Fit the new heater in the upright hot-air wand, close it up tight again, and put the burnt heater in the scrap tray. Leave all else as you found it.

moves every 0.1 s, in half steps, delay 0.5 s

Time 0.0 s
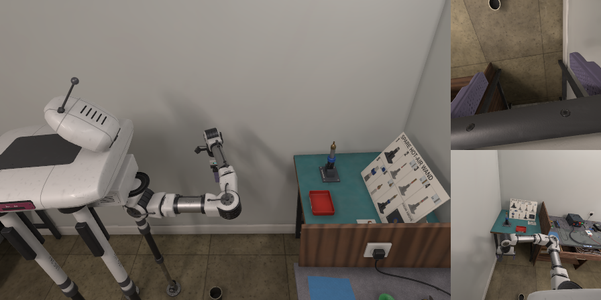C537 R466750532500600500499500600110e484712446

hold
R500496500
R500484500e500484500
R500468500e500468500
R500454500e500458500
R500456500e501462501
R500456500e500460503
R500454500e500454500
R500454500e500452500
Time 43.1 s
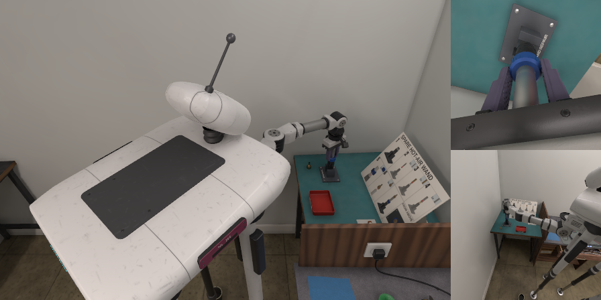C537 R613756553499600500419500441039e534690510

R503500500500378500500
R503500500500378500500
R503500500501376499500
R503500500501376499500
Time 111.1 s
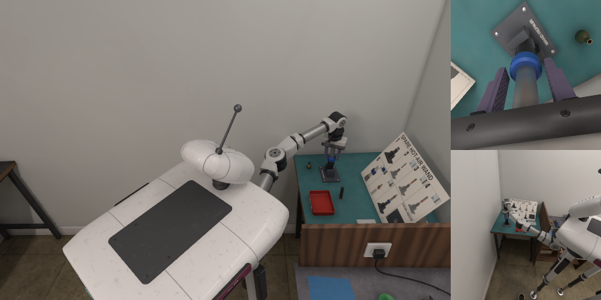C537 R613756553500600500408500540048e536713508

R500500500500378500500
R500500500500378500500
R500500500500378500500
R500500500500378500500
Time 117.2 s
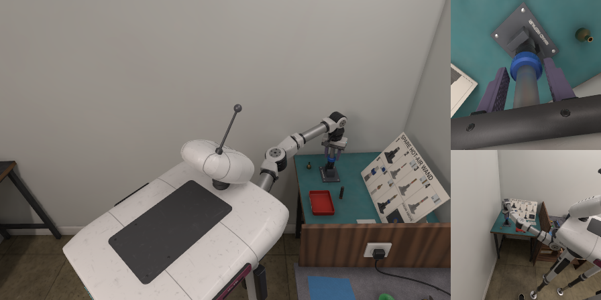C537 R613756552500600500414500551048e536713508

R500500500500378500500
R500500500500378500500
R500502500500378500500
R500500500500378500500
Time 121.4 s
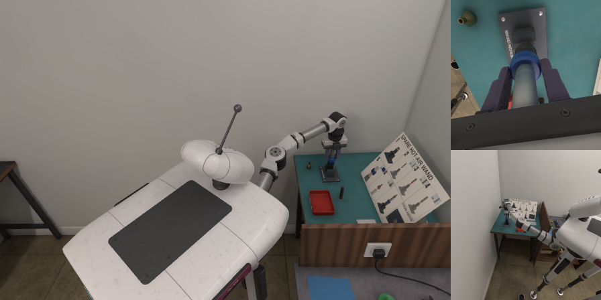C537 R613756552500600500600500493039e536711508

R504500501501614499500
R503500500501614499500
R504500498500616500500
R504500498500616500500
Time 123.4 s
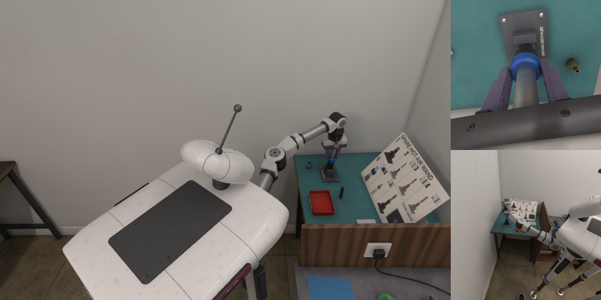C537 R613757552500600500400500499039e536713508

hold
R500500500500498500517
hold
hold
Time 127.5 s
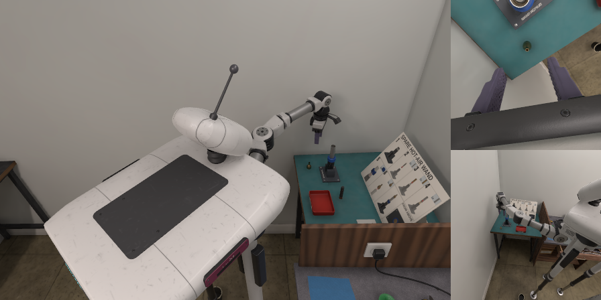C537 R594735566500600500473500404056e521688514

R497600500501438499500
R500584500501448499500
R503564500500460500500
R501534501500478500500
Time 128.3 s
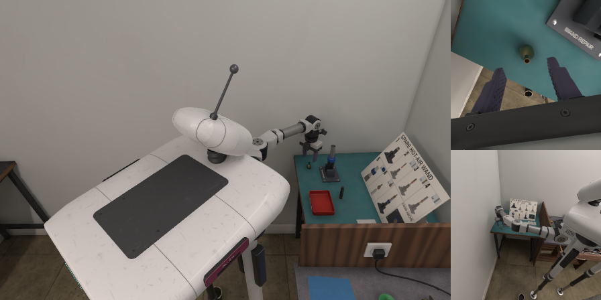C537 R589772570500600500571500429056e517705516

R500550497
R500558497
R500546500
R500526500
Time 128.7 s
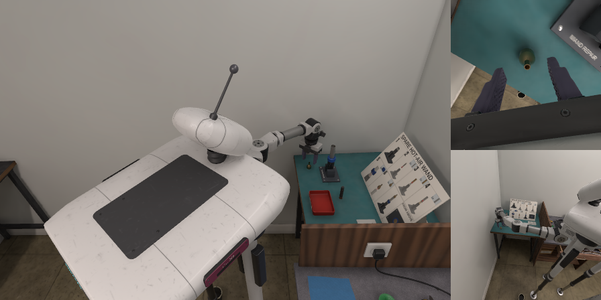C537 R589774570500600500573500431056e517706516

R500508500
hold
hold
R500500500501500501460
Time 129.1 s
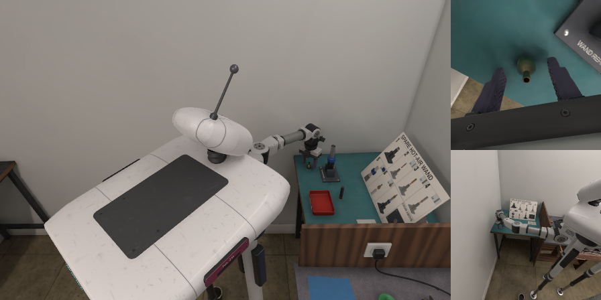C537 R589784569500600500573500431056e518711516

R500500500500500500460
R500500500500500500460
hold
R500500500500500500460
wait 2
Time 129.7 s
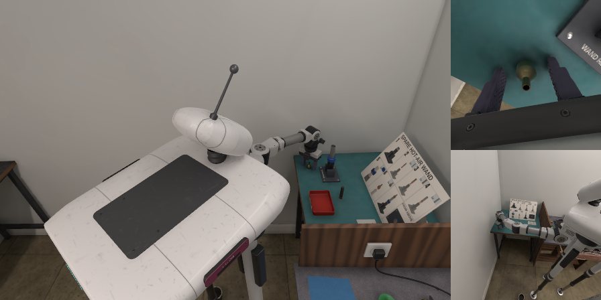C537 R589785569500600500573500431056e518712515

hold
R500486500500502500500
R500462500500504500500
R500432500500508500500
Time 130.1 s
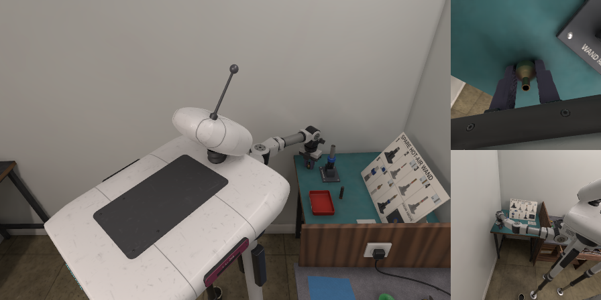C537 R589785569500600500573500431025e518712515

R500406500500510500500
R500390500500512500500
R501384499499512501500
R500386500499512501500
R501388499500514500500
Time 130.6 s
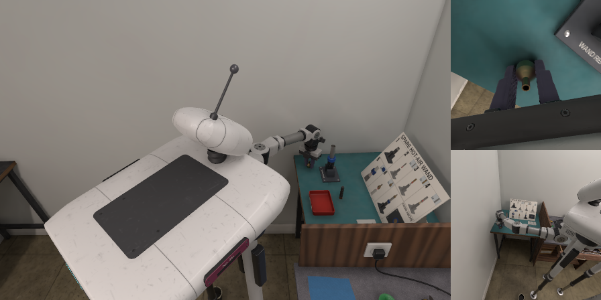C537 R589782569500600500572500430025e517710516

R506396494500514500500
R515404487500514500500
R533422477499518501500
R553442462500520500500
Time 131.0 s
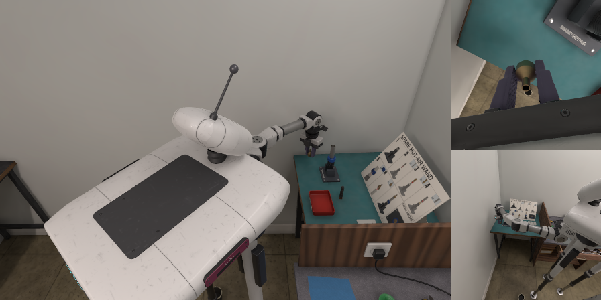C537 R590756569500600500565500424025e516696516

R568464452500522500500
R573482450500522500500
R568498455500518500500
R557510463500514500500
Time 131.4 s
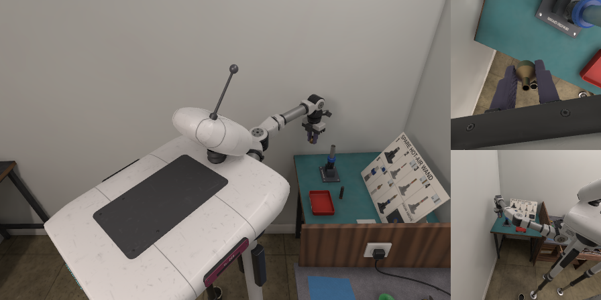C537 R592735567500600500556500417025e521686514

R539522474500510500500
R522532485
R508530494
hold
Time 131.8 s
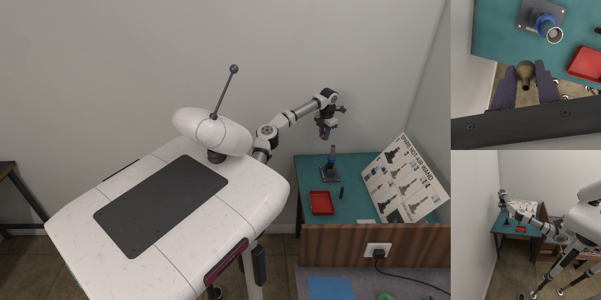C537 R606728558500600500542500409025e532684509

hold
hold
hold
hold
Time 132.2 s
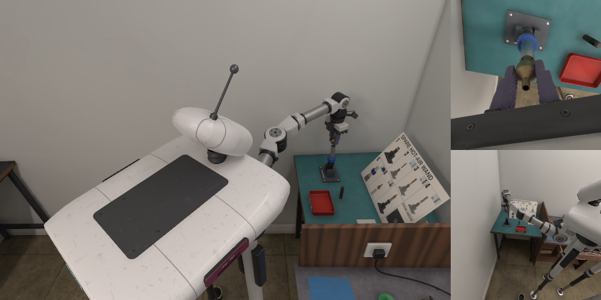C537 R613732553500600500537500407025e536686508

R500502500
hold
R499502499
hold
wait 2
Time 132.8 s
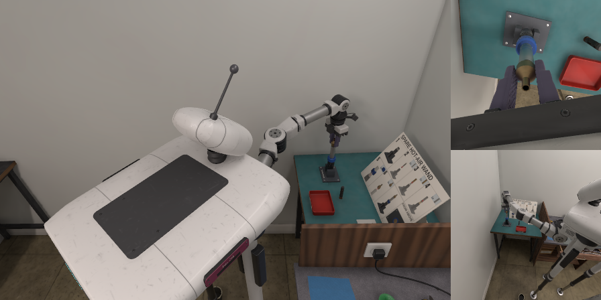C537 R613734553500600500537500407025e535687508

hold
hold
R500502500
hold
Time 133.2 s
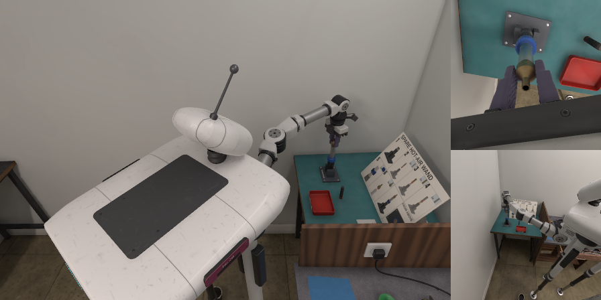C537 R613734553500600500537500407025e535687508

R500504500
R500506500e500510500
R500508500e500512500
R500508500e500510500
R500506500e500508500
R500508500e500510500
R500510500e500510500
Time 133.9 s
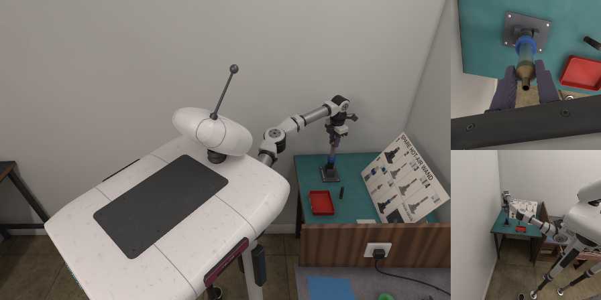C537 R613735553500600500537500407025e535687508

R500512500e503510500
R500514500e500512500
R500514500e500510500
R500514500e497510500
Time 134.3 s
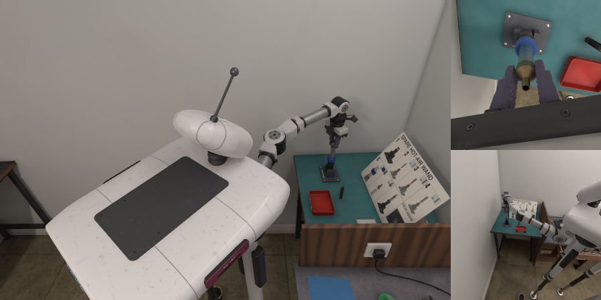C537 R613736553500600500537500407025e535689508

R500516500e501514501
R500518500
R500520500
R500516500e499508501
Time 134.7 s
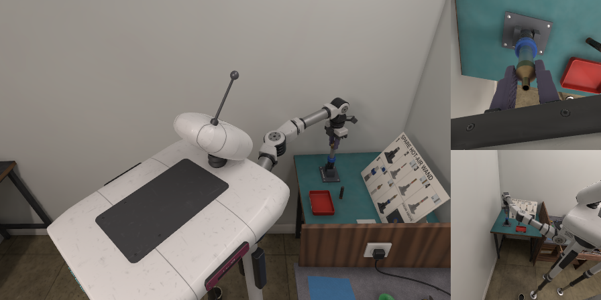C537 R613738553500600500537500407025e535692508

hold
R500516500
hold
hold
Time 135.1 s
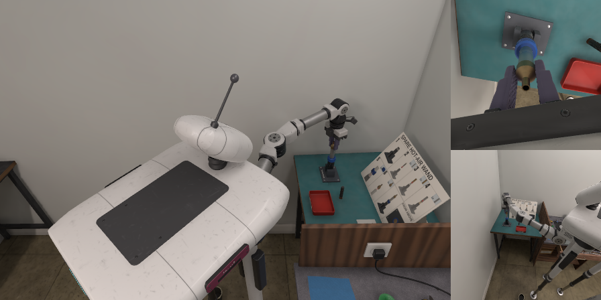C537 R613739553500600500537500407025e535693508

R501502501500500500500
hold
hold
hold
hold
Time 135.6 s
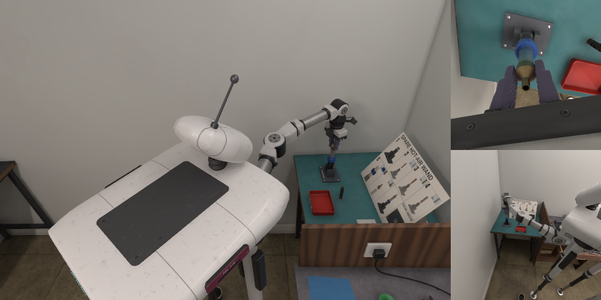C537 R613739553500600500537500407025e535693508

R501502501500500500525
hold
hold
hold
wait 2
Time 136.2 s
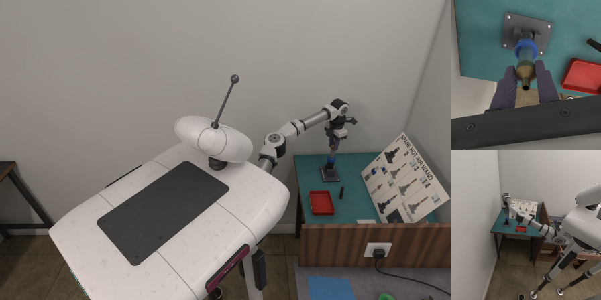C537 R613739553500600500537500407025e535693508

R500486500
R499458499
R500440497501502499500
R500440494501504496500
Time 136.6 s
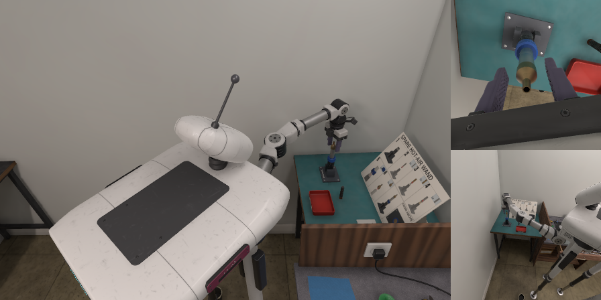C537 R613740553500600500537500407050e535693508

R502456483503508491500
R504480467507516481500
R506498448508526472500
R506512431506532462500
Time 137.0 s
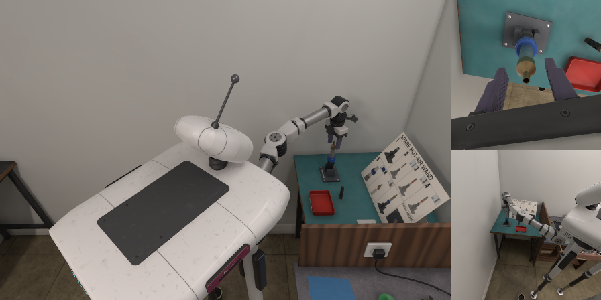C537 R613734553500600500537500407050e536691507

R508518416506538453500
R508522405503542448500
R509526401497546445500
R509532406493548444500
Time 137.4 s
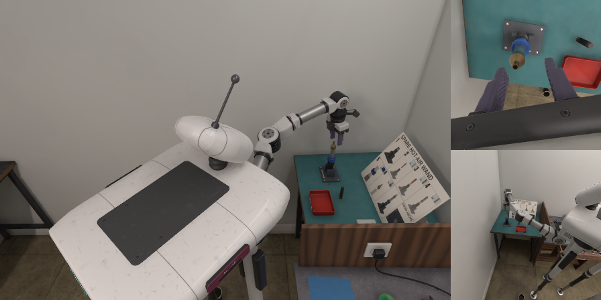C537 R614727546514599504526501403050e524687512

R508542419490548444500
R507552435485546444500
R506564450479546444500
R505576466475548448500
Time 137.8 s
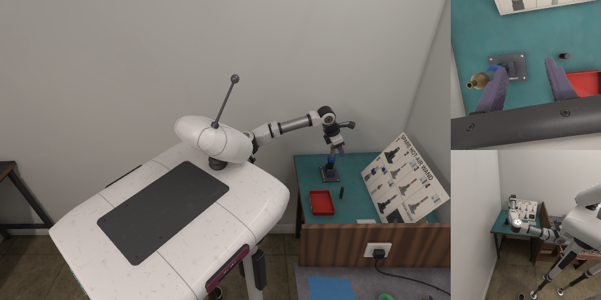C537 R616731527548588498496500400050e500700518

R502578477475544454500
R501568484478536462500
R501548490484524473500
R500524497490512487500
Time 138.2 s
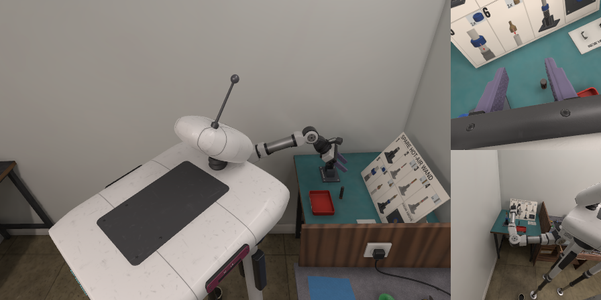C537 R617741512574560469462499407050e489731515

R499506499497504497500
hold
R500500500
R501512501
